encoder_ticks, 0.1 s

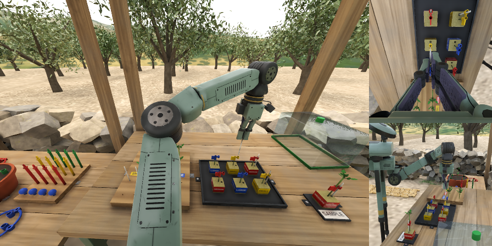R joints 9 121 82 74 62 107 24, 565 -416 194, 1 3 -100, -92 39 0, 2. Torso joints 607. Base. Camera 242 -32 478, 83 -32 -46, -35 -94 0
2150,3426,2978,2884,2758,3269,2327,2,607,0,0,2048

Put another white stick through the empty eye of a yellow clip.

2149,3424,2979,2887,2758,3267,2326,0,607,0,0,2048
